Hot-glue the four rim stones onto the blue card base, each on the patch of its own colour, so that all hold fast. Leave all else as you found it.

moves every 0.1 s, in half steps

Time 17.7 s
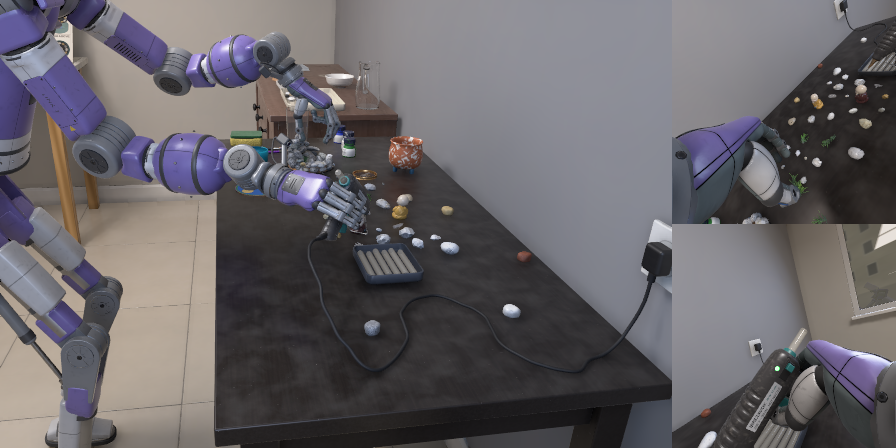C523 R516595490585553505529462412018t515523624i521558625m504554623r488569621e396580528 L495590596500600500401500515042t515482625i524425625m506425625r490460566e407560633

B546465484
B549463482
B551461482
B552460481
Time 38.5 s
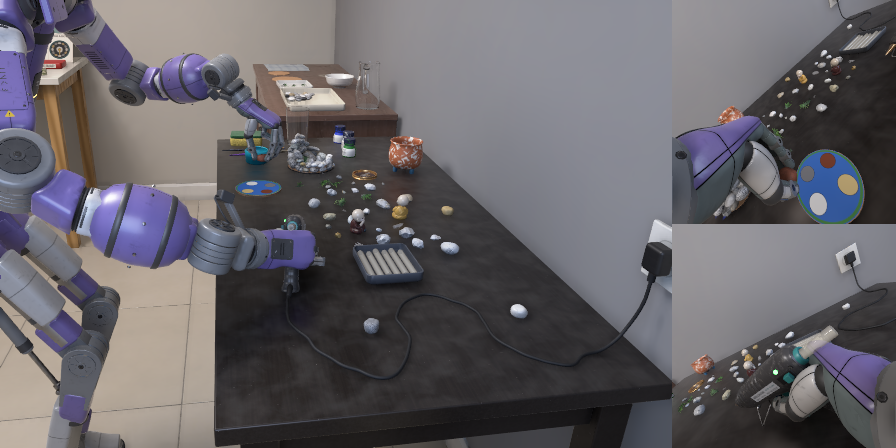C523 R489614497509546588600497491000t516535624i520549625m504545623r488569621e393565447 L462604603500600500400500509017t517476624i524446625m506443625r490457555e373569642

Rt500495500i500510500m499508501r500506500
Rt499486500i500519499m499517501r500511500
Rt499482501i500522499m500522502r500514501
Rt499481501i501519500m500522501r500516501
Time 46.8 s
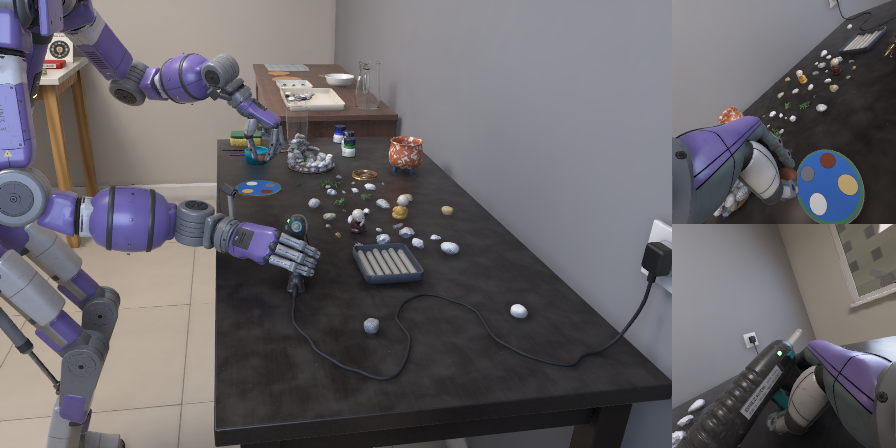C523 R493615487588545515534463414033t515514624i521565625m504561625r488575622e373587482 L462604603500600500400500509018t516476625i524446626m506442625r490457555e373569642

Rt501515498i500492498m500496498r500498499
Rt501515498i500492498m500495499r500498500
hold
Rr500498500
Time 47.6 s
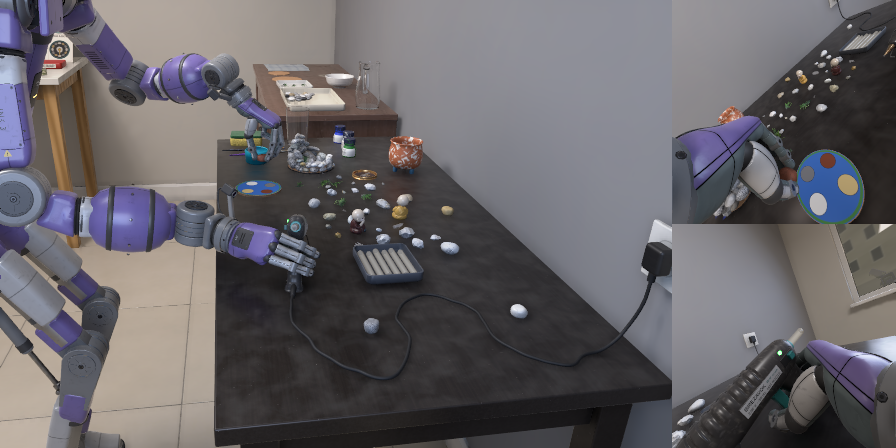C523 R493615487588545515534463414026t515518624i521561624m504558624r488572622e373587482 L462604603500600500400500509018t516476625i524446626m506442625r490457555e373569642

R500448504498498499500
R498432523493494497500
R495432548487488494500i499495499r500498499
R494448579482480492500
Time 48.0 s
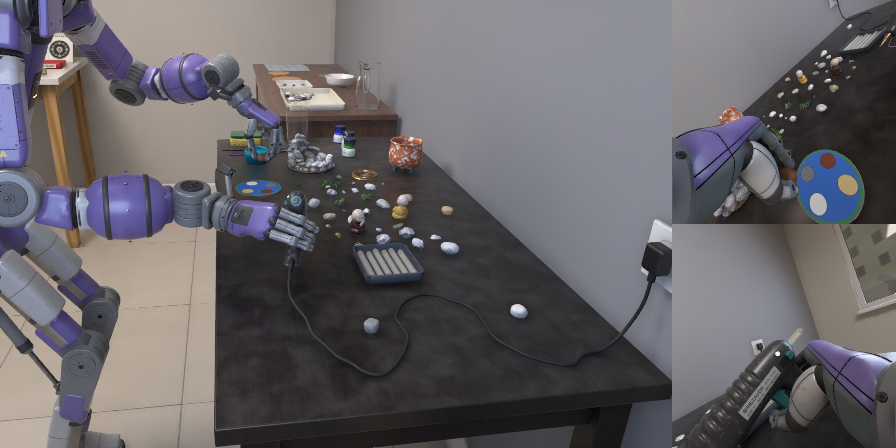C523 R493605490588544516536459416026t514519623i521561624m504557624r488571622e371587482 L463604603500600500400500509018t516476625i524446626m506442625r490457555e373569642

R493464596476474489500e501500503
R492476602475472488500e506500501
R493474605475472488500e511500501
R493476605475472488500
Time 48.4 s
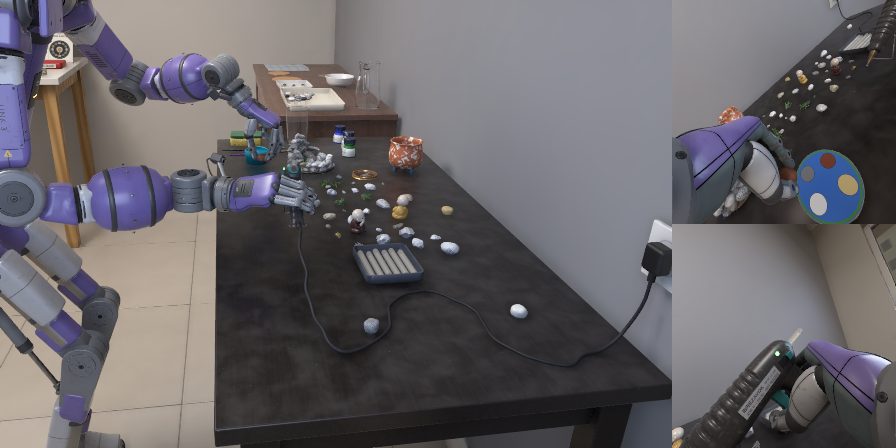C523 R491597513588541526547441434026t514518623i521561624m504557624r488570621e371588483 L463604603500600500400500509018t516476625i524446626m506442625r490457555e373569642

R493474605475472488500
R491476604475472488500
R491476604475472488500t504513499
R492476602476472491500
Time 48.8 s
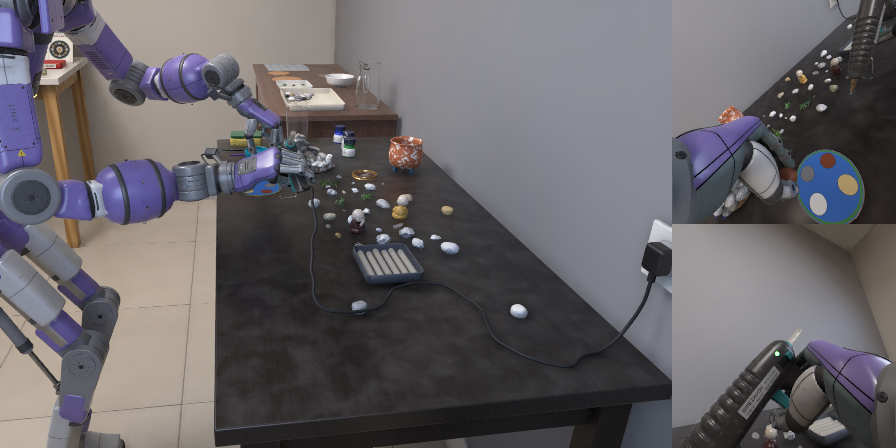C523 R489592535585539535552426457026t514518624i521561624m504556624r488570621e376588485 L463604603500600500400500509018t516476625i524446626m506442625r490457555e373569642

R495476601476472491500
R493474605475470488500
R494474603475472488500e544496510
R493474600476472491500e551492508
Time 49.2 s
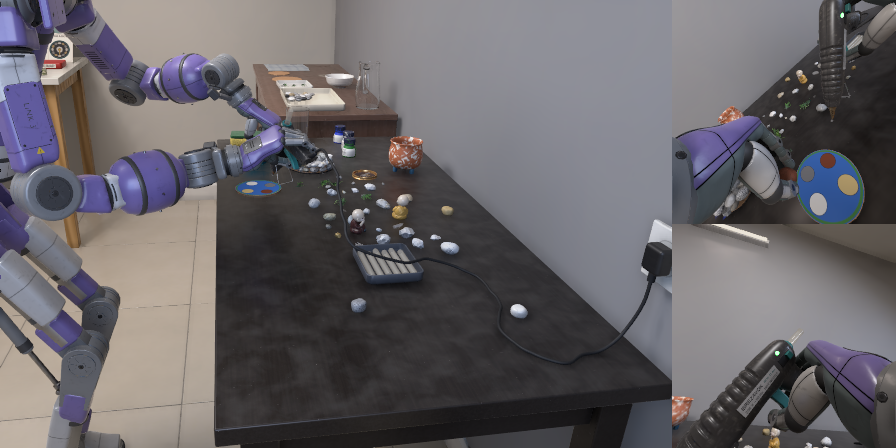C523 R488587557580539545551416482026t516518624i521561624m504556624r488570621e383587488 L463604603500600500400500509018t516476625i524446626m506442625r490457555e374569642

R493478590477474492500e545492512
R494480579480478491500t501513498m501500500e543490511 Lt501488497i498505498m500506497
R494486559486484493500e540490505
R497492534e527492499
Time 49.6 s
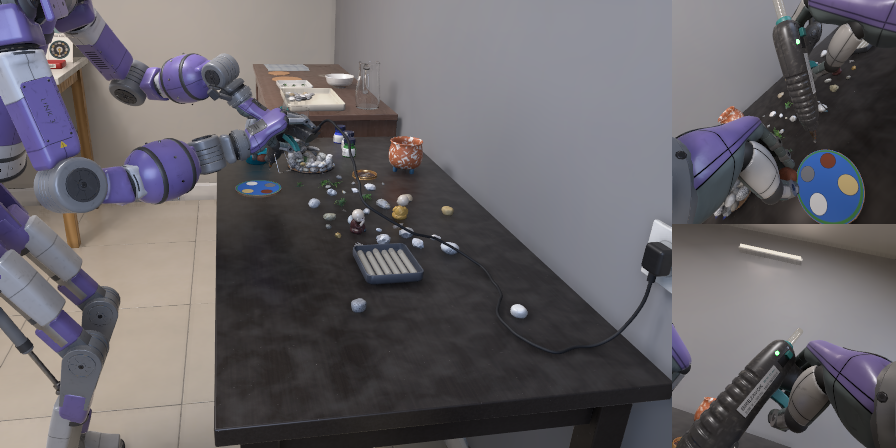C523 R487583574576541551547412502025t516519624i521561625m505556624r488570621e392585490 L463604603500600500400500509018t517476624i523445626m507443625r490457555e374569642

R499498511497496501500
hold
hold
hold
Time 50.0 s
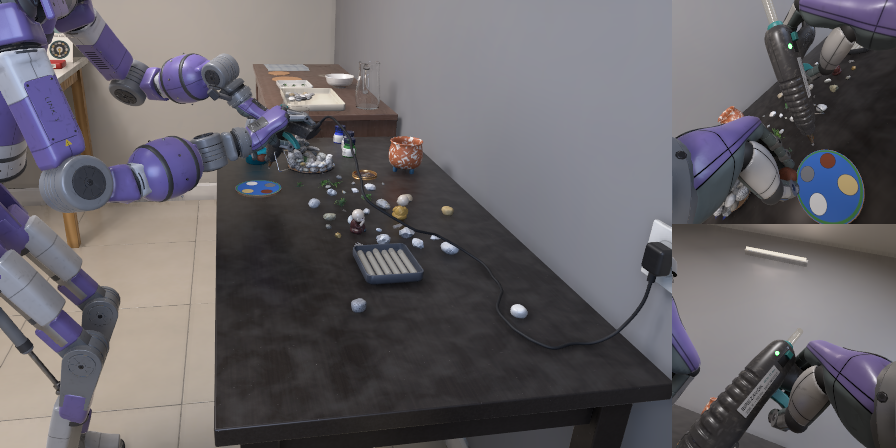C523 R486583576575542551547412504025t515519624i521561624m505557624r488570621e394585490 L463604603500600500400500509018t517476624i523445626m507443625r490457555e374569642

hold
R501522498501496503500t501515497i500492498m499499499r500499500
R502546496500492504500t502526494i500487496m500496498r500498500
R502558496500490504500t503529492i499485495m500495498r500497500
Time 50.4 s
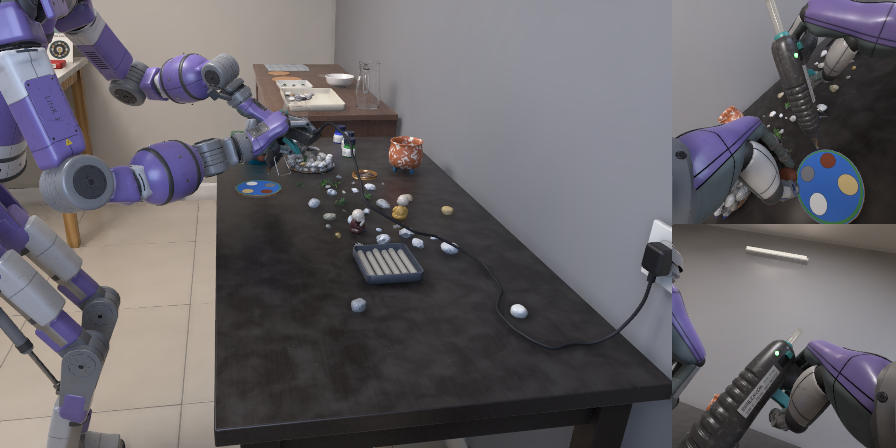C523 R486587575573543554548412505023t515520623i521560624m504556623r488569621e395584489 L462604603500600500400500509018t517476624i523445626m507443625r490457555e374569642

R502550496500492504500r500496499
R501530498r500496499
R501508498m500499500r500496499
hold
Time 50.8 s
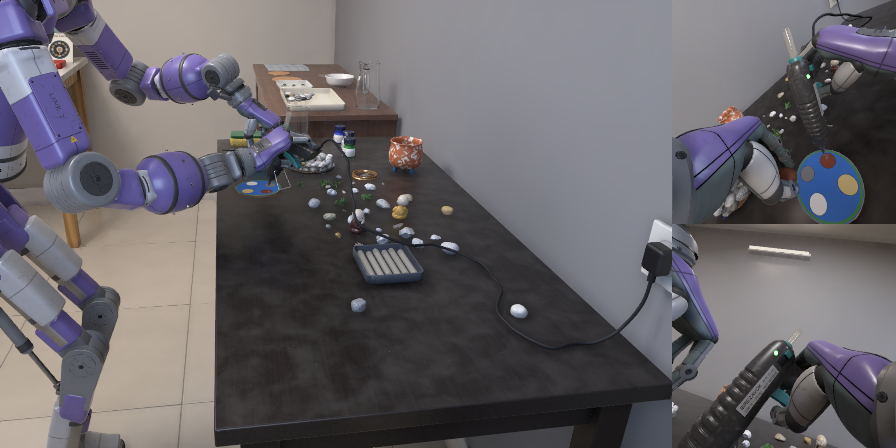C523 R487594575570544556549413506018t515523622i520559623m505553623r488566620e398583487 L463604603500600500400500509018t517476624i523445626m507443625r490457555e374569642

hold
hold
Lt499488497i500504498
hold
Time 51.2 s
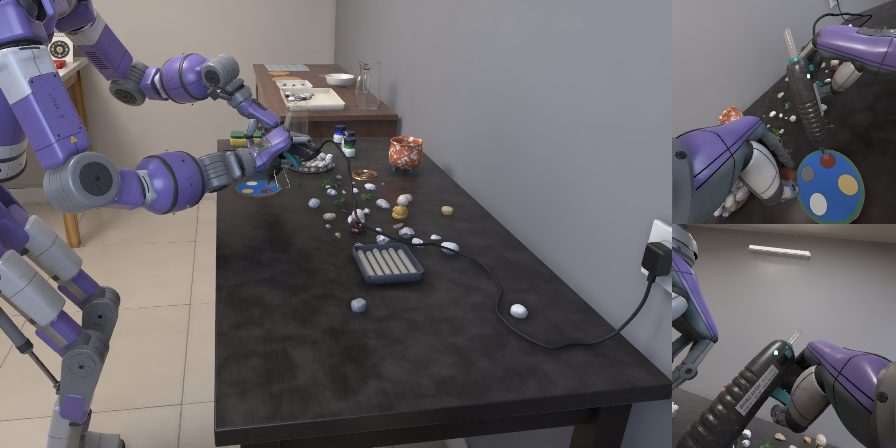C523 R487594575570544556549413506017t515525622i520559623m505553623r488565620e398583487 L463604603500600500400500509018t517476624i523445626m507442625r490457555e374569642

hold
hold
hold
hold
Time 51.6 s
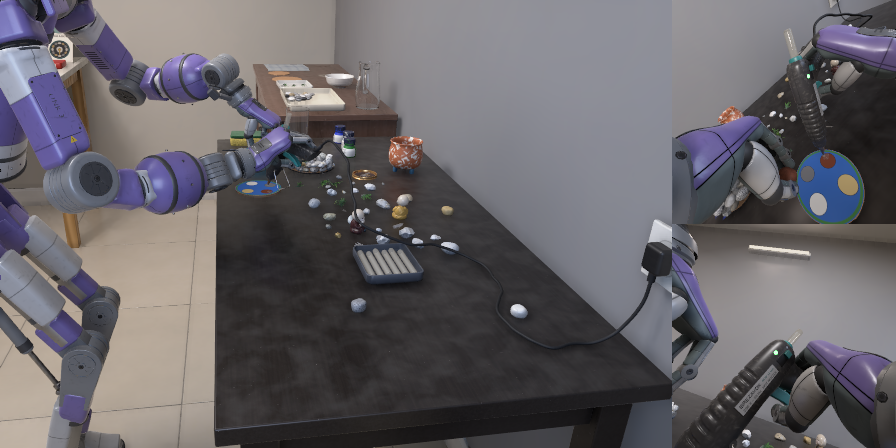C523 R487594575570544556549413506015t515525622i520558623m505553623r488565620e398583487 L463604603500600500400500509018t516476624i524445625m507442625r490457555e374569642

Rt503522494r500497500
hold
hold
Ri500488496r500497499
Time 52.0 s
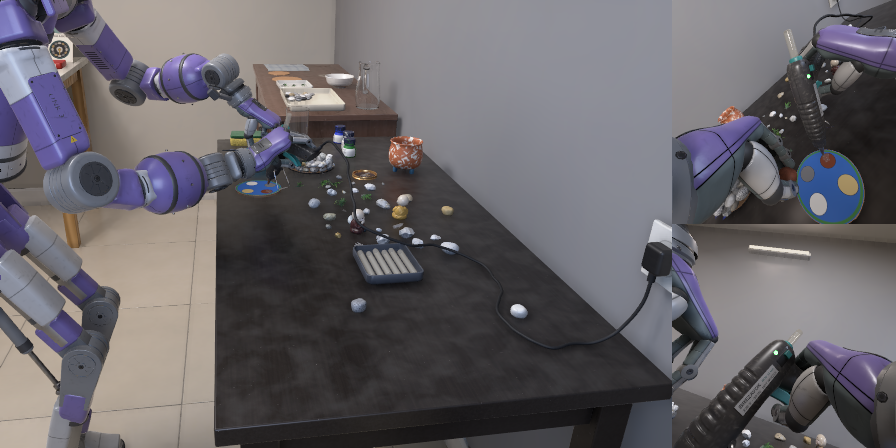C523 R487594575570544556549413506015t515526622i520557623m505553623r488564620e398583487 L463604603500600500400500509018t516476624i524445625m507442625r490457555e374569642

Rt503520495i500491497
Rt502514498i501495499m500502501 Lt500490498i499504499m499506498
Rt502510499i501498500m500502500r500499500
Rt502508500i500499501 Lt500491498
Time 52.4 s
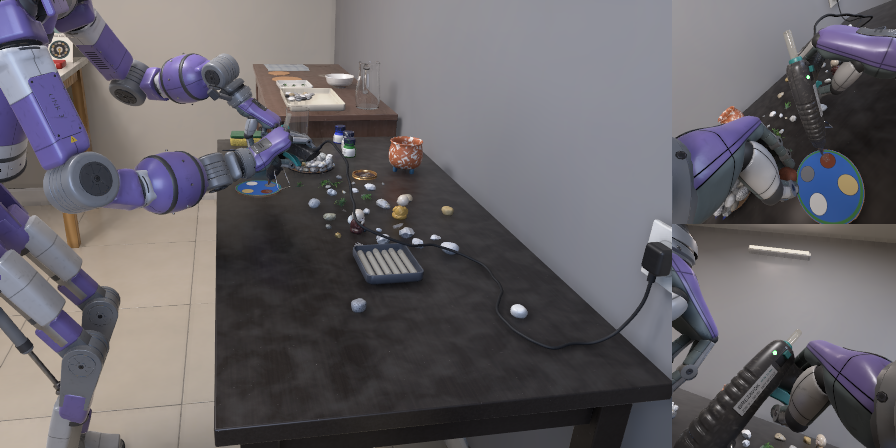C523 R487594575570544556549413506017t515524623i521558623m505554623r488563620e398583487 L463604603500600500400500509018t516476624i524445626m506442626r490457555e374569642

R500498500t502507499i500499500m500502500r500500501 Lr500500501
R498478499t501508499i500498500m500502501 Li499503499
R497452496t501508499i500498500 L501500498m500505498
R492442470t500508499 L505506480
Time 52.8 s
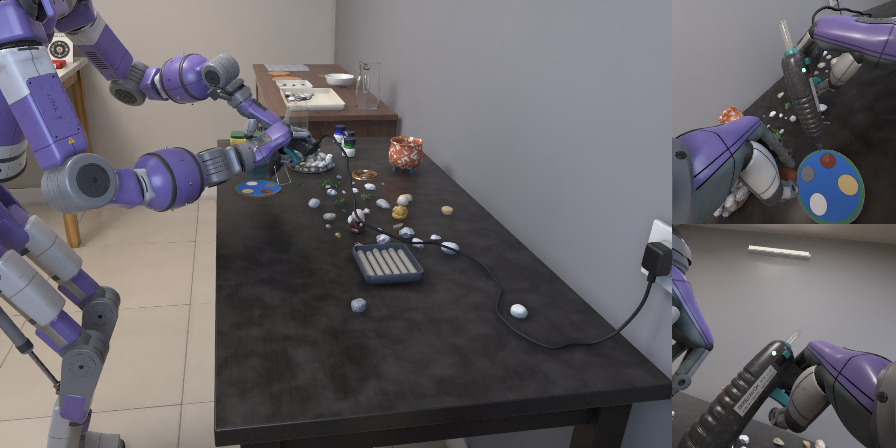C523 R487589575570544556550413506024t515520624i521561625m505556624r487565621e396584487 L463604603500600500400500509018t516476624i524445626m506442626r490457556e374569642

R487450439t500508499r500499499 L510516456
R482466410t500508499i500496499m500501500 L515528434
R479476398 L519538427
R477482392t501508499r500501500e469470402 L514546447
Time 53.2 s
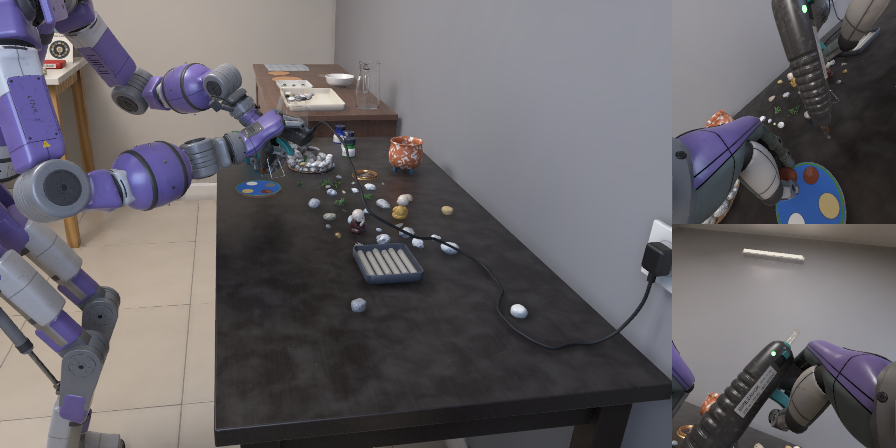C523 R483582558570544556550413506026t515519624i521562625m505557624r487565620e389582473 L466610592500600500400500509018t516476624i524445626m506442626r490457556e378574633

R477480392e471462402 L506550474
R478482395e471456407 L500544496
R480484400i500497499r500501500e471450416 L498530499t500491499r500501501
R485486414e477450427 L500518500
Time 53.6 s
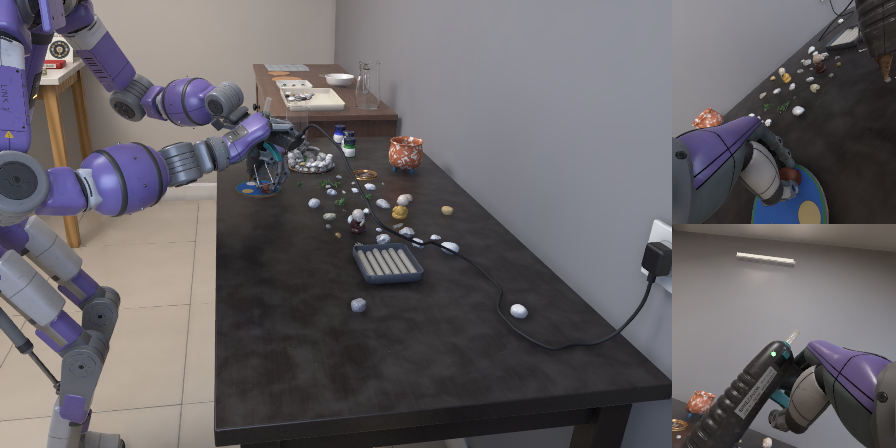C523 R479578537570544556550413507026t515518624i521561625m505557624r487566620e383573453 L466618589500600500400500509018t516476624i524445626m506442626r490457556e378576629

R488488435
R494496466
Lt501489498i499504499m500506498
R501500498 Lt501488497m500506497r500499499
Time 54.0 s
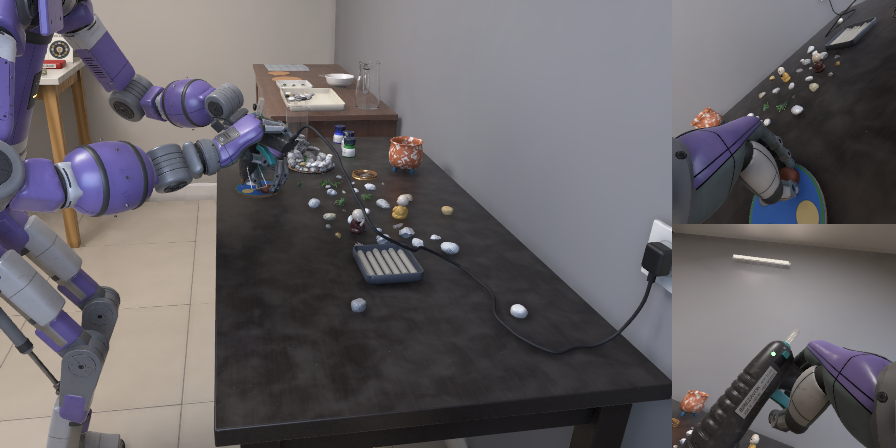C523 R477577528570544556550413506026t515518624i522562624m505557624r487567621e381567446 L466619588500600500400500509018t516477625i524445626m506442626r490458557e378576629

Lt501490498m500505498
L497502501t500496499i500501499m500502499r500500499
L497500501t500501500i500499500m500499500r500501501
Li500498500m500499500
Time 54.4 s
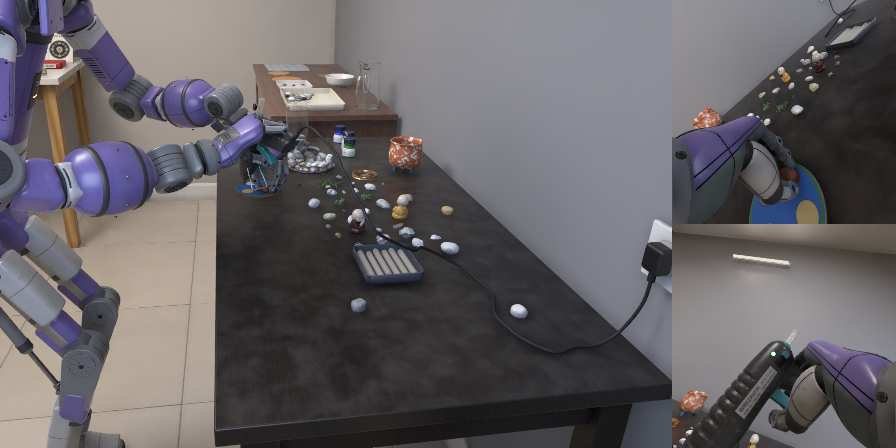C523 R477577528570544556549413506026t515518624i522562624m505557624r487567621e381568446 L466619588500600500400500509019t516477625i524445626m507442626r490457556e377576629

L500500500t500502500i500498500m500498500
Lt500502500i500497500m500497500
Lt500505500i500493500m500493500r500500501
Lt499507500i500486500m499488500r500501504
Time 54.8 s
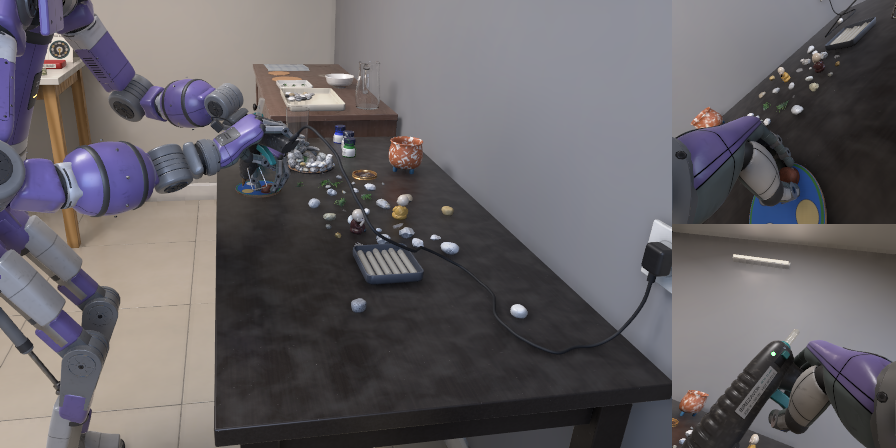C523 R477577528570544556549413506026t515518624i522562624m505557624r487567621e381568446 L466619588500600500400500509025t516480625i524441626m507438626r490458558e377576629

Lm499491500r500501505
Lt499501500r500501505
L500492500t499497500i500498500m500499500r500501505
L500468500t500495500
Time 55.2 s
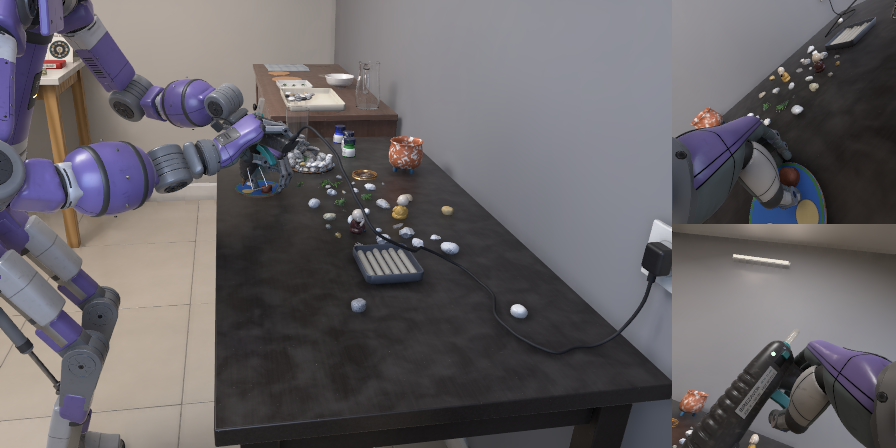C523 R477577528570544556549413506026t515518624i522562624m505557624r487567621e381568446 L466618588500600500400500509039t515484625i524430626m506429626r490459564e377576629

L506446496t500501500i500495500m500495500
L523434484t500501500
L543438469t500501500
L566454454t500499500
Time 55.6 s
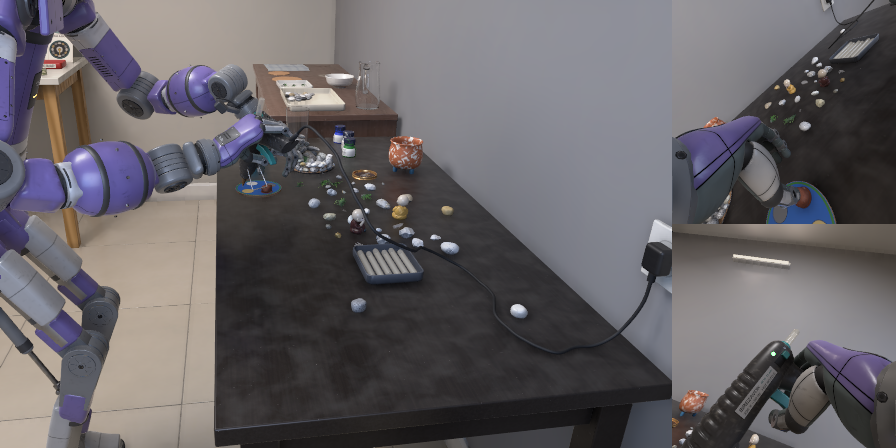C523 R477577528570544556549413506026t515518624i522562624m505557624r487567621e381568446 L471606585500600500400501509043t515483625i524425626m506425626r490460566e385574628

L580470442
L587476437
L583478441500500500500
L563482454
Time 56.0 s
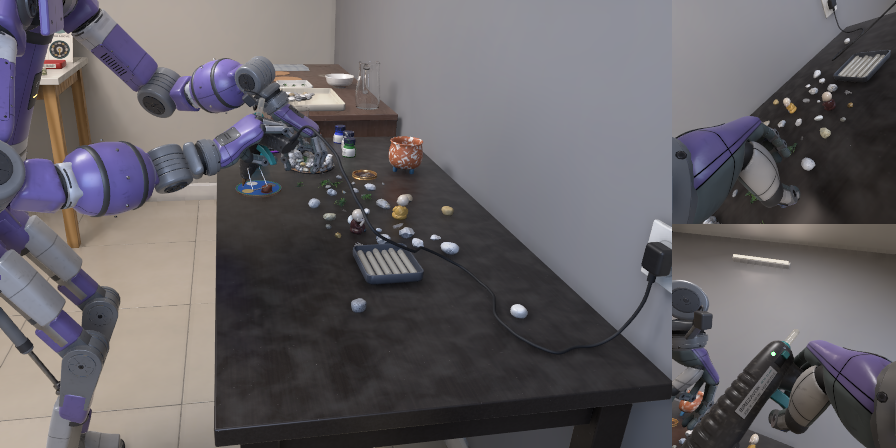C523 R477577528570544556549413506026t515518624i522562624m505557624r487567621e381568446 L486601575500600500400500509043t515482625i524425626m506424626r490460566e401569614

Rt502508500i499497500 L544488468
L520494485
L507498494
hold
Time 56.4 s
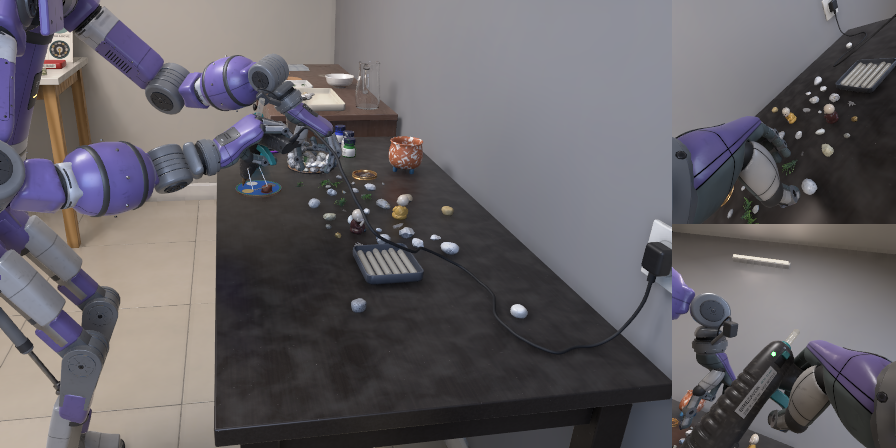C523 R477577528570544556550413506028t515517624i521563625m505557624r487567620e381568446 L494599569500600500400500509043t515482625i524425626m506424626r490460566e407566609

hold
Rr500501501
hold
L499500502
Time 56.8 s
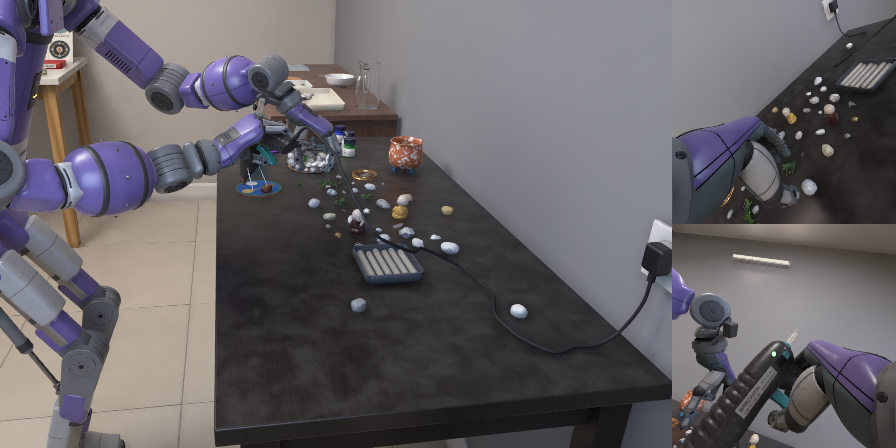C523 R477577528570544556549413506028t515517624i521563625m505557624r487568621e381568446 L494599569500600500400500509043t515482625i524425626m506424626r490460566e406566609

hold
L499500502
hold
hold
